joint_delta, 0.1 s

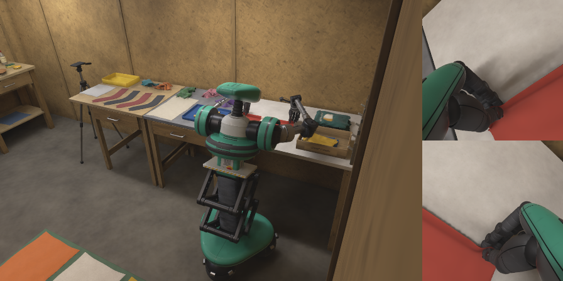R joints 90 36 -67 73 66 -77 33, 672 -178 26, -24 7 -97, 97 6 -24, 0, tips 15 39 124, 22 49 125, 4 50 125, -12 47 122, -28 49 109. L joints 81 30 -50 73 53 -86 29, 671 174 27, -25 -5 -97, -97 5 25, 0, tips 15 -39 125, 20 -52 126, 5 -50 124, -12 -47 121, -28 -49 110. Torso joints 142. Base. Camera -1386 -656 1164, 74 42 -53, 46 -88 -5

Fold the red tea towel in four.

R500498500496499501498500t503520490i498490495m500499498r499505500l499505500 L499501501500499505499500t502478490i500511495m499501498r499494501l499495500
